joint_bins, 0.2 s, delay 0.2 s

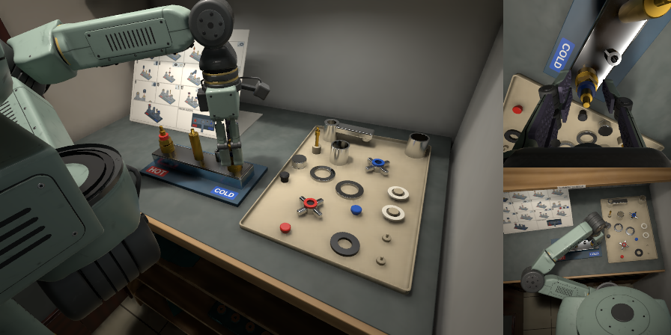R joints -85 111 66 130 58 94 0, 538 68 89, 0 0 -100, 78 63 0, 41. Torso joints 581. Base. Camera 190 -288 403, 61 53 -59, 61 -79 -9

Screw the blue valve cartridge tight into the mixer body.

128 129 128 128 128 128 48 88 128 128 128 128
